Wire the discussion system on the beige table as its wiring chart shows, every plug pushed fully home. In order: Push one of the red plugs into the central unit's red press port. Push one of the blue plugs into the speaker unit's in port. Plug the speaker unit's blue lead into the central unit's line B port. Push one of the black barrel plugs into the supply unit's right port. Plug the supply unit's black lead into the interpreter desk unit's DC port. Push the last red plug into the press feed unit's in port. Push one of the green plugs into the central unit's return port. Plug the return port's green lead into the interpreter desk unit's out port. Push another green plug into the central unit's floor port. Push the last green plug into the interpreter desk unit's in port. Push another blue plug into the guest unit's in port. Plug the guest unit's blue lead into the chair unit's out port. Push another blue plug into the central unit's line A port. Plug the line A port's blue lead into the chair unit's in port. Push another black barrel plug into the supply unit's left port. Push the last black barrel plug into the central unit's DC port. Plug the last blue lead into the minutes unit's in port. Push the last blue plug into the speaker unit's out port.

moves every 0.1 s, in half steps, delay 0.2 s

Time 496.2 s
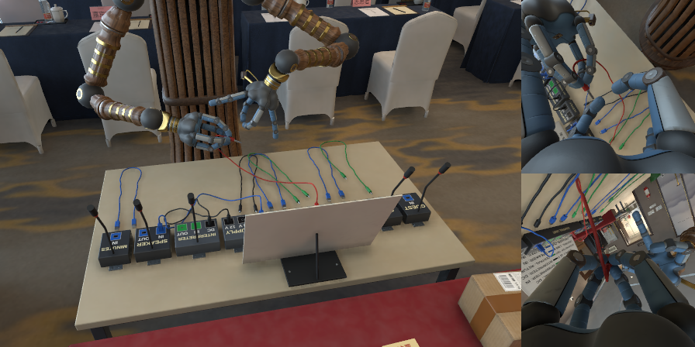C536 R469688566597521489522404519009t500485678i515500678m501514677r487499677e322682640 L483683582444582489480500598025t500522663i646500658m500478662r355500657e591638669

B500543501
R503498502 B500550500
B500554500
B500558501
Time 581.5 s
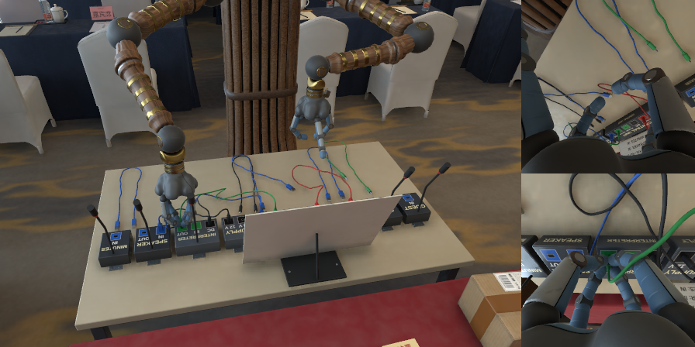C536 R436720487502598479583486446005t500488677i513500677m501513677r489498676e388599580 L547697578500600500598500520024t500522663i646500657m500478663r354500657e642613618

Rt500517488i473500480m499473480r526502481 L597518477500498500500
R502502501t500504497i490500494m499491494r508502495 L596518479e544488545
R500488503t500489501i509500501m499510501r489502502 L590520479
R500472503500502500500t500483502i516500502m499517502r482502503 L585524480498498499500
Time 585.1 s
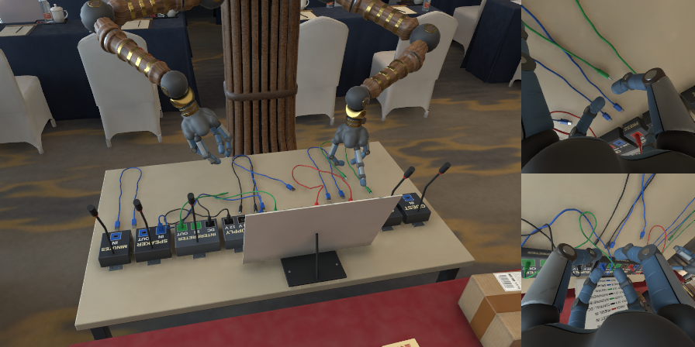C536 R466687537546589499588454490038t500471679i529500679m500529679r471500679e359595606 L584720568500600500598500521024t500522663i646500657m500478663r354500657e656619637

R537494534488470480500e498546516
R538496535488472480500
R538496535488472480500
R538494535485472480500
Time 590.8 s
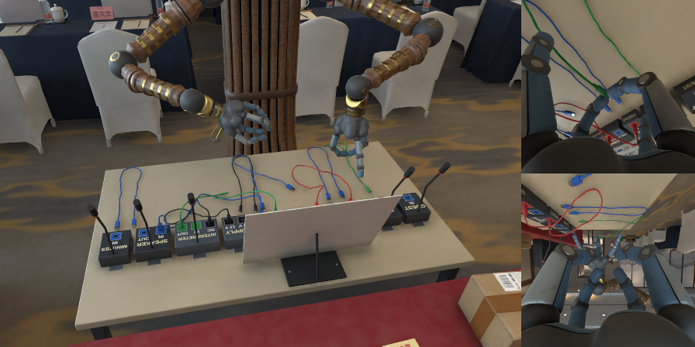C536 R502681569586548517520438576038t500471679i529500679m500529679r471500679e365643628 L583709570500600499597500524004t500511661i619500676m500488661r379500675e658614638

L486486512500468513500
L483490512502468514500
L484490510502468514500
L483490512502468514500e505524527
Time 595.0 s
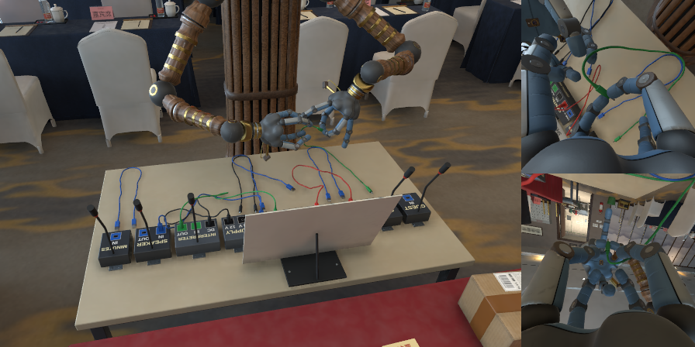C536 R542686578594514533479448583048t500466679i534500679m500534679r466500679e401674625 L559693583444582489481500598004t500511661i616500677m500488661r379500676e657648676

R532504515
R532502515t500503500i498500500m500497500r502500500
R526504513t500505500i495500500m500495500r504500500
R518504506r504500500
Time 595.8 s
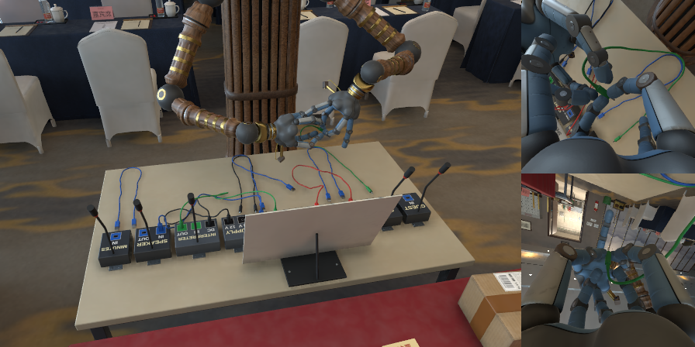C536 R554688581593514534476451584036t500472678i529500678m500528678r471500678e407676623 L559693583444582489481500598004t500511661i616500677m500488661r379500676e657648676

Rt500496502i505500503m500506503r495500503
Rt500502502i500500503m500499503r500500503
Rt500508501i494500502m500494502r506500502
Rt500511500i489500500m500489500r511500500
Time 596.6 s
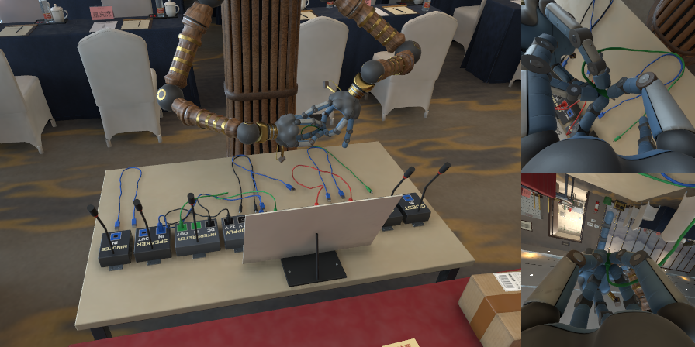C536 R554688581593514534477451584011t500485679i516500680m500516680r484500680e407676623 L559693583444582489481500598004t500511661i616500677m499488661r379500676e658648676

Rt500506495i490500493m500489493r511500493
Rt500507495i490500493m500488492r511500492
Rm499489493r511500494
Rt500511494i485501491m499484490r516501491
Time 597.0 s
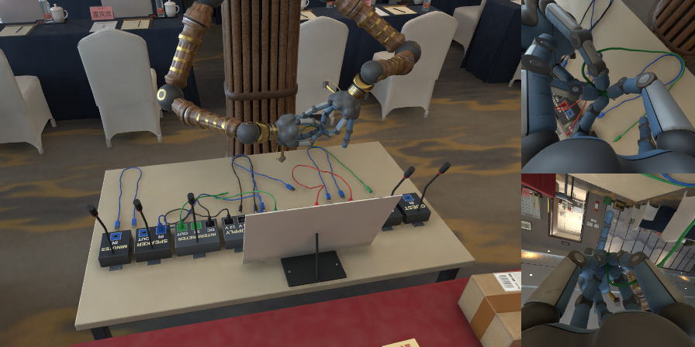C536 R554688581593514534477451584007t500486678i513499678m501514678r485500678e407676623 L559693583444582489481500598004t500511661i616500677m499488661r379500676e657648676

Rt500513493i482500489m499481488r519501489
Rm499480488r519501488
Lt500492494m500512491
Rm499481488 Lt500499500m500501500
R500498503 Lt500501500m500499500
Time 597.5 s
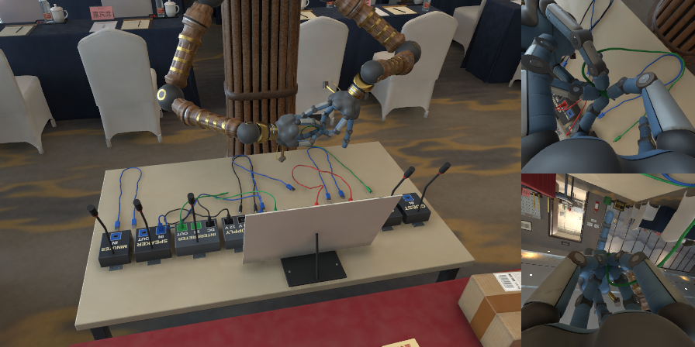C536 R554688581593514534477451584006t500487678i513500677m500513678r486500678e407676623 L559693583444582489481500598004t500511661i616500677m499488661r379500676e657648676

Rt500513492i481500488m499479487r520500488 Lt500501499m500499500
Rt500515491i479500486m499477485r523500486 Lt500502499m500498500
Rt500517489i476500484m498474482r525500483 Lt500502499m500497500
Rt500512493i484500490m498482489r518501489 Lt500502499
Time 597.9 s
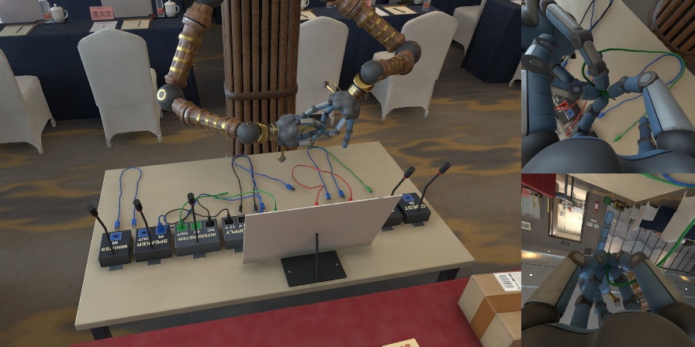C536 R554688581593514534477451584006t500487678i513500677m501513678r486500678e407676623 L559693583444582489481500598008t500514662i616500677m499486661r379500676e657648676

Rt500511494i485500491r517501490 Lm501497500
L503492505t500505501i510500495m501493501r492500495
Rt500511493m498483489 L511478511t500505502i520500489m501492502r486500491
R498498503506504502500 L516468518i520500488m501494502r481500487
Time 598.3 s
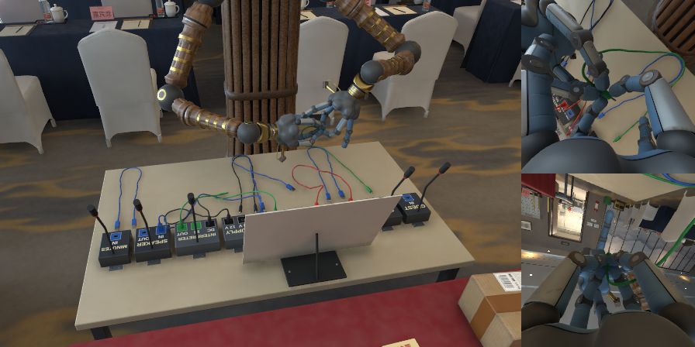C536 R554688581593514534476451584006t500487678i513499677m501513678r486500678e407676623 L559692583444582489481500598015t500517661i618500676m499482661r378500675e658648676

R498498503517512508500 L517468526t500502501i518500488m500499501r485500489
R496498505523518510500 L516470535i512500491r489500491
R496498505524520509500t500512493i483500490m498481489r519500489e476494514 L512474543501500498500i507500494m500501500
R496498505525520510500t500514491i480500487m498478486r522500486 L508476547i503500497r496500497
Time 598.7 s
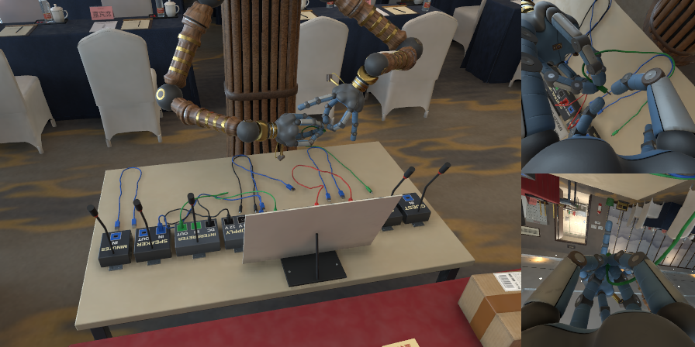C536 R555688581595515528486442580006t500487678i513499677m501513678r486500678e405676625 L563686588444582488481501598024t500521663i643500661m500478663r358500661e661645682

R498500503525520510500t500516490i478500485m497476484r524500484 L507476549i504500497
R499498504525520507500t500517489i475501483m499474482r526500482 L506482538r499500499
R499498504526520505500 L502490517i503500497
R498498503526520505500 L499498504
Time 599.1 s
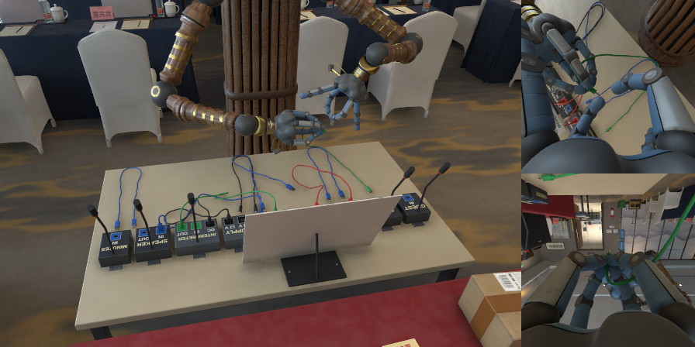C536 R555688582597517518500428570006t500487677i512499677m501513678r486500678e400674627 L565681597444582488480501598024t500521663i644500659m500478663r354500658e662644689

R496498505526518505500t500517489e475484496 Lr496500497
R496498505525518504500
R498498503525520504500 Lr497500497
R499498504526522503500e477476484
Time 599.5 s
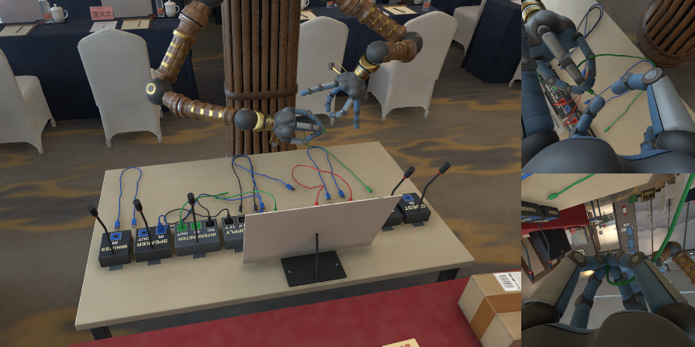C536 R554688582598519506514415550006t500487677i512499677m501513678r486500677e394671628 L566681598444582489481500598024t500521663i646500657m500478663r355500658e663643690

R498500506526520503500 L499498502
R498498506526520500500
R498498506526520500500
R499496504521516499500t500512493i482501489m499481488r519500488e501516524
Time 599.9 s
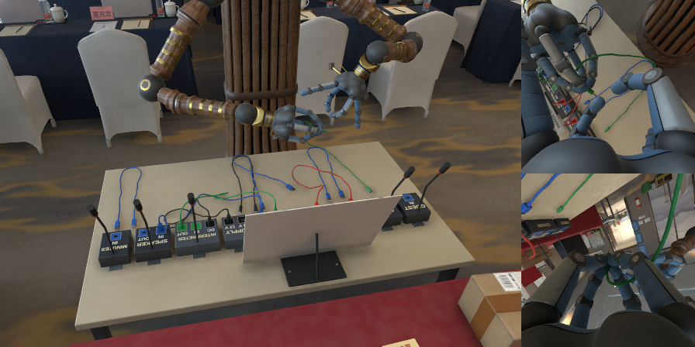C536 R554688582598520494521407529006t500487677i512499677m501513678r486500677e389666625 L566681598444582489481500598024t500521663i646500657m500478663r354500657e663643690

Ri483501489m499482489r518500489
R499498502
hold
Rt500512493
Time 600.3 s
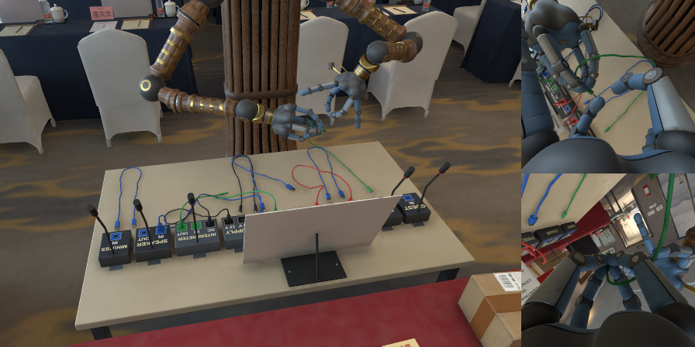C536 R554688582597521489523404519006t500487678i512499677m501513678r486500678e389668628 L566681598444582489481500598024t500521663i646500657m500478663r354500657e663643690

hold
R496498499500502503500 L499498502498502499500
R486498479504506514500 L507502498492512494500
R473498456509512525500 L514508496487522487500
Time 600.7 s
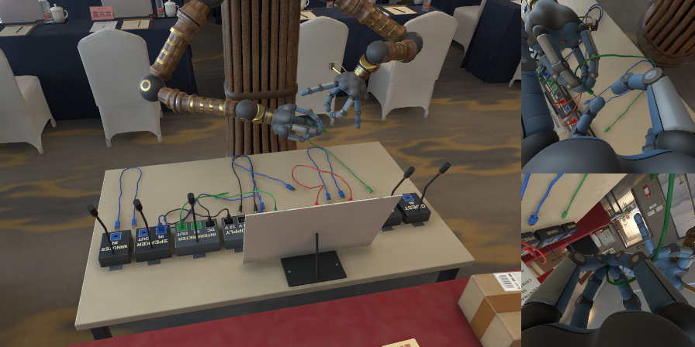C536 R554688582597522488524405519006t500487678i512499677m501513678r486500678e389669629 L566681598444582489481500598024t500521663i646500657m500478663r354500657e663643690

R468498444509516530500t500514492i480501487m499479487r521500487 L516510492485528483500e514470473
R466498440509518530500t500515490i478501485m499476484r523500485 L516510492485528483500e514468470
R467498441511518531500t500517489i475501483m499474483r526500483 L516510492487528484500
R468498444511518531500 L516510492488530483500
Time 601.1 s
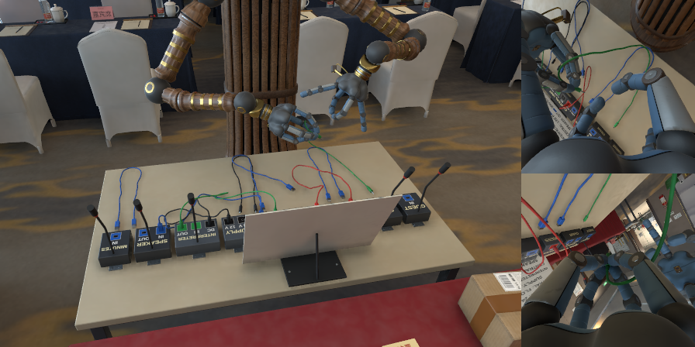C536 R548689572590539482541410510006t500487678i512499677m501513678r486500678e393673633 L569683597451586490499511599024t500521663i646500657m500478663r354500657e665640687

R468498444509518530500 L516508492488530483500
R469500442506520531500 L515508494488530483500
R469500442506520531500 L515510494490530484500
R469498442506520531500 L516510492490530484500
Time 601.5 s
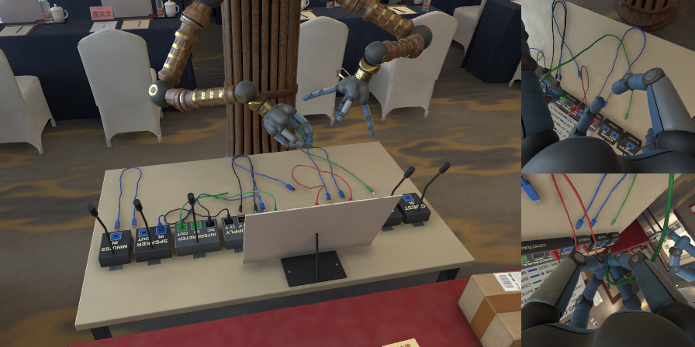C536 R540690556573563473564423494005t500487677i512499677m501513678r486500678e400673624 L574686595461592492527519594024t500521663i646500657m500478663r354500657e668632680

R471498444506520531500 L516508492491530485500
R471498444506520531500 L515508494492530484500
R471500444505520529500 L515510494492532484500e506466467
R473504441505522529500 L515510494492532484500
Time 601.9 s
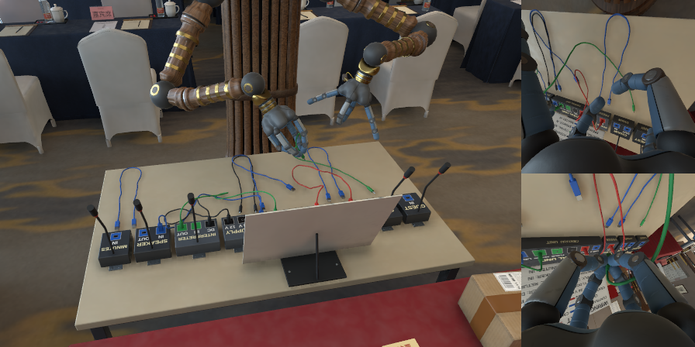C536 R533691545555577468576438481005t500487677i512499677m501513678r486500677e404668613 L578688593468595494548521585024t500521663i646500657m500478663r354500657e669628676

R477514436505522529500 L516510492494532485500
R481522434504522531500t500515491i478501486m499477485r523500486 L516510492496532486500
R486532428502522530500t500517489i476501483m499475482r525500483e555454434 L518510494496532486500
R490540426500522528500m499475483e561456439 L517508495497532485500
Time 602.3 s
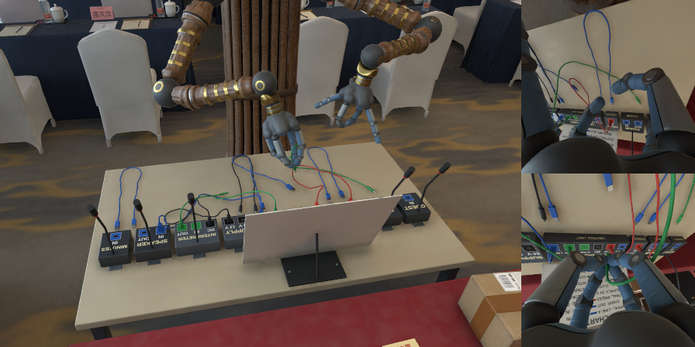C536 R526694528528589465584460464006t500487677i512499677m501513678r486500678e414657594 L583691591479598496572518567024t500521663i646500657m500478663r354500657e670620668

R493544431502520527500 L515508494497532485500
R497544439501518524500 L513510493498532486500
R498542450499510514500 L516510492498532486500
R500538464 L515510494498534486500
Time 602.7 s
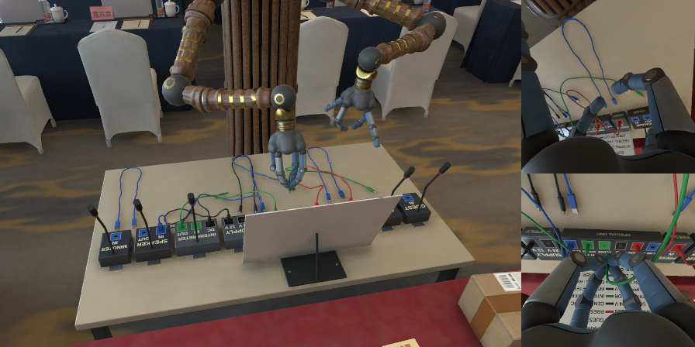C536 R524704512503593465584478450005t500487677i512499677m501513678r486500678e428649583 L587694589489599498588510546024t500521663i646500657m500478663r354500657e670614662

R496522482 L515508494501534486500
L512506494503530487500e493472464
Rt500515491i479501486m499478486r522500486 L508504496501518493500e494478475
R499500502t500511493i483501490m499482489r518500489 Le497494490
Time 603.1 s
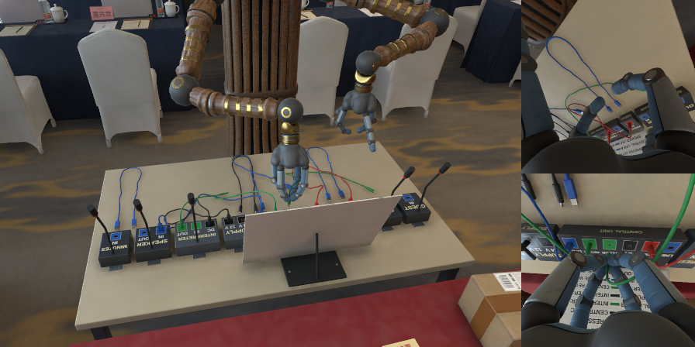C536 R524710507501593464584480449005t500487677i512499677m501513678r486500678e431648582 L591696587498600500597502524024t500521663i646500657m500478663r354500657e669610657

hold
hold
hold
hold
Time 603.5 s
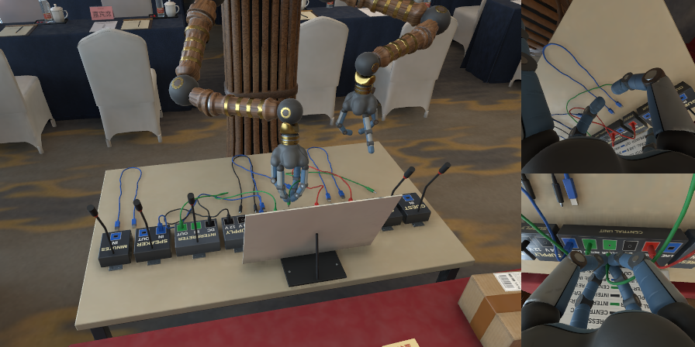C536 R524710507501593464584479449006t500487678i513499677m501513678r486500678e431649582 L592697587500600500598500520024t500521663i646500657m500478663r354500657e669607655

L496498502
hold
L496498502
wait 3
R498506496
R499516492499500502500
R501520493
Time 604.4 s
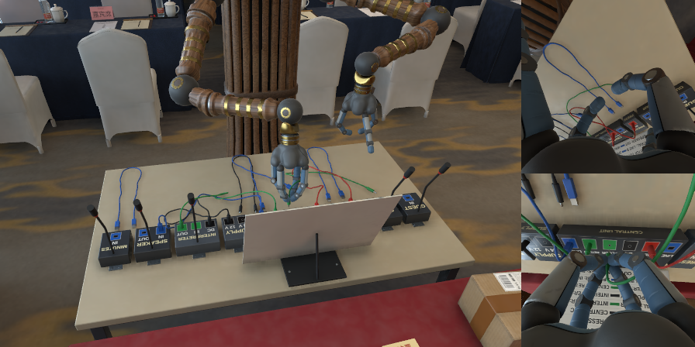C536 R524710507501593464584479449006t500487678i513499677m501513678r486500678e431649582 L591697587500600500598500520024t500521663i646500657m500478663r354500657e669607654

R501520496498500499500
R498516499
R497512500
R497510500e504496498
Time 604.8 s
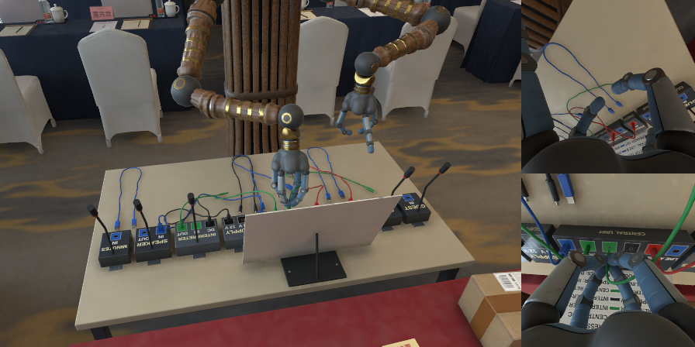C536 R524715505501593463584479450006t500487678i513499677m501513678r486500678e433650583 L591697587500600500598500520024t500521663i646500657m500478663r354500657e669607654

R496508502
R496506502t500513493i481501488m499480488r519500488
Rt500515491i478501486m499478485r522500486
Rt500517489i476501483m499475483r525500483
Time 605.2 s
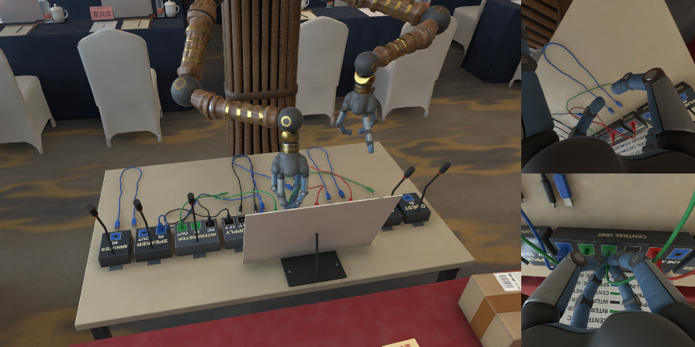C536 R524716505501593463584479450006t500487678i513499677m501513678r486500678e432650583 L591697587500600500598500520024t500521663i646500657m500478663r354500657e669607654

Ri475501483m499474482r526500483
R499504502t500520487i471501479m499470479r530500479
R499512502t500525482i465500472m499464471r536500471
R499520502t500526482i464500471m499463470r537500471
R497522500m499462470
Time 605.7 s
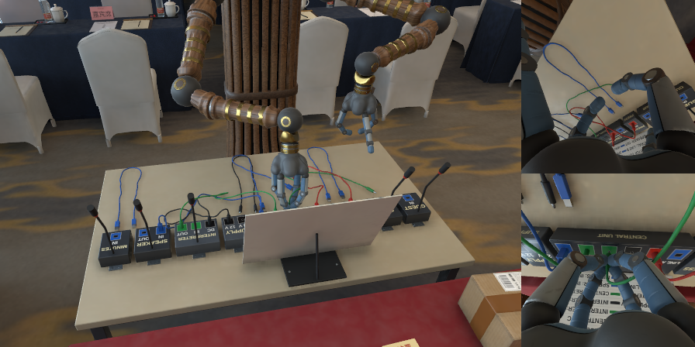C536 R524717505501593463584479450005t500488677i512500677m501513678r486500678e432650583 L591697587500600500598500520024t500521663i646500657m500478663r354500657e669607654

R497526500t500525482r538500470
R497524500
hold
hold
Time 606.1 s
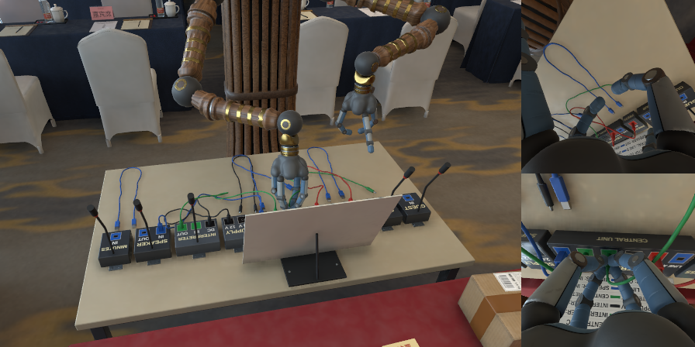C536 R524719505501593463584479450004t500488677i511500676m501513677r486500677e433651584 L591697587500600500598500520024t500521663i646500657m500478663r354500657e669607654

R497510500 L499504479501486498500
R497504500i465500472m499463470r537499471 L498510458501472498500
Rt500517488i474500481m499472480r528499480 L497512452500468500500
R497500500t500504496i491500494m499490493r511500493 L498510455498468499500
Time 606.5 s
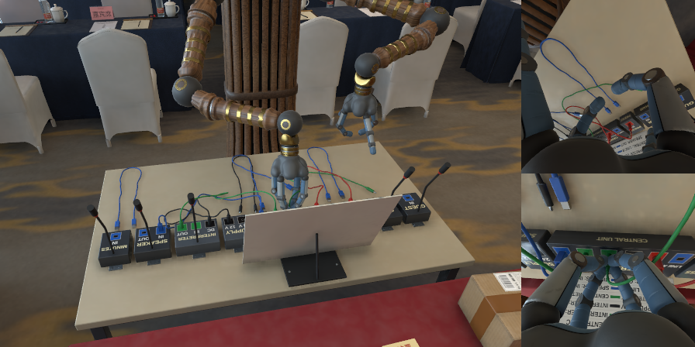C536 R524719505501593463584479450004t500488677i511500676m501513677r486500677e433651584 L591698582500600501595500530024t500521663i646500657m500478663r354500657e667610651

R496480505t500489502i511500502m499509501r492500501 L499510456498468499500
R497456510t500483502i518501502m498517501r484500501 L498510455498468499500
R495436519t500482502i520501502m498519502r482500502e489480489 L498510455498468499500
R492432532t500492501i511500502m499511502r489500502e486480489 L496510456497470500500
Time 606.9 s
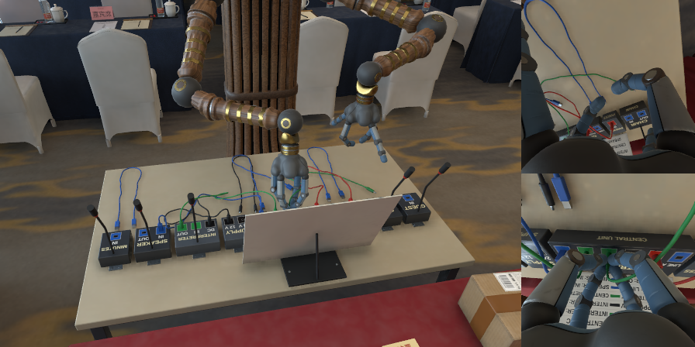C536 R524715506501593463584479450021t500478678i520500677m500519677r481500677e432650583 L592701571500600501585500553024t500521663i646500657m500478663r354500657e663614646

R491428544t500499500i503500501m500503501r497500501e482486494 L498518460497470500500
R488430551i499500500r501500500e478490498 L499530466498470499500
R475446554505486497500i498500500 L499546476498482499500
R461464553508472493500 L500562484498494499500e480530487
